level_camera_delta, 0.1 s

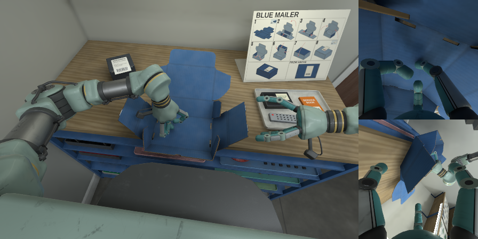R 259 426 282, -85 46 26, -48 -88 0, 137, tips 0 -77 147, 67 38 147, -66 38 147. L -31 553 350, 18 98 -2, -65 13 75, 10, tips 0 0 146, 16 -10 108, -17 -10 108. Base. Head 7 55. Camera 1430, 0 82 57, 100 0 0

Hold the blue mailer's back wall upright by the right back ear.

R508478531492495486493t500503500i496498500m504498500 L499506500500500500509t500514507i500500500m500500500 B500500500 E501499
